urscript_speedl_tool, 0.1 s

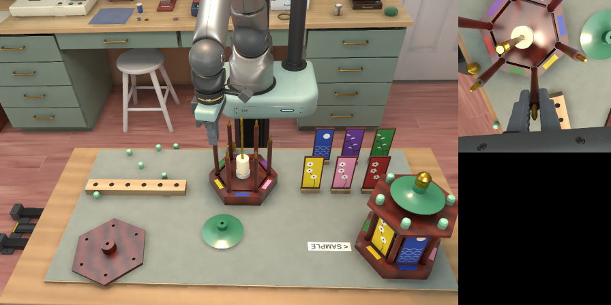R -66 646 762, 0 100 -1, -22 -1 -97, 11. Camera 820, -3 67 74, 100 4 0

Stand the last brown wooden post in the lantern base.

speedl(in_tool([-0.006, -0.002, 0.042, 0.01, -0.04, 0.00]), a=5)
rq_move(254)
